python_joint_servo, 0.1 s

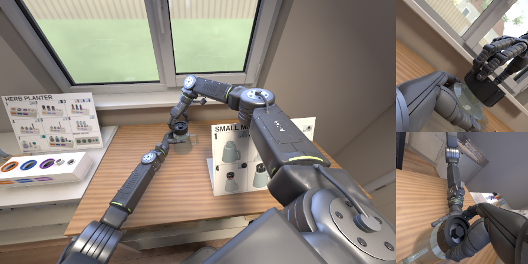R joints 91 35 -96 52 131 -81 -85, 602 -210 961, 0 0 -100, -14 99 0, 67, tips 13 -1 104, 20 79 105, 5 79 105, -8 36 47, -18 35 43. L joints 43 -5 -53 52 130 -11 -14, 604 -206 895, -2 -100 -7, -100 2 0, 80, tips 14 9 103, 18 -82 105, 3 -84 106, -10 -86 103, -23 -88 85. Torso joints 700. Base. Head -29 43. Camera 127 -42 1376, 64 -36 -68, -49 -87 0
right.servo_j([1.582, 0.606, -1.682, 0.908, 2.289, -1.413, -1.491])
right.gripper.move(0.067)
right.move_thumb(0.013, -0.001, 0.104)
right.move_index(0.020, 0.079, 0.105)
right.move_middle(0.005, 0.079, 0.105)
right.move_ring(-0.008, 0.036, 0.047)
right.move_little(-0.018, 0.035, 0.043)
left.servo_j([0.742, -0.095, -0.917, 0.902, 2.270, -0.199, -0.241])
left.gripper.move(0.080)
left.move_thumb(0.014, 0.009, 0.103)
left.move_index(0.018, -0.082, 0.105)
left.move_middle(0.003, -0.084, 0.106)
left.move_ring(-0.010, -0.086, 0.103)
left.move_little(-0.023, -0.088, 0.085)
torso.move(0.700)
base.move(0.000, 0.000, 0.000)
head.move(-0.513, 0.742)

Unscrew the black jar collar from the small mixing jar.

right.servo_j([1.613, 0.673, -1.730, 1.030, 2.299, -1.275, -1.333])
right.gripper.move(0.068)
right.move_thumb(0.013, -0.002, 0.104)
right.move_index(0.020, 0.080, 0.105)
right.move_middle(0.005, 0.080, 0.105)
right.move_ring(-0.008, 0.035, 0.047)
right.move_little(-0.018, 0.034, 0.043)
left.servo_j([0.750, -0.089, -0.934, 0.903, 2.301, -0.192, -0.253])
left.gripper.move(0.065)
left.move_thumb(0.011, -0.021, 0.104)
left.move_index(0.017, -0.055, 0.105)
left.move_middle(0.003, -0.066, 0.105)
left.move_ring(-0.009, -0.079, 0.104)
torso.move(0.699)
head.move(-0.510, 0.741)
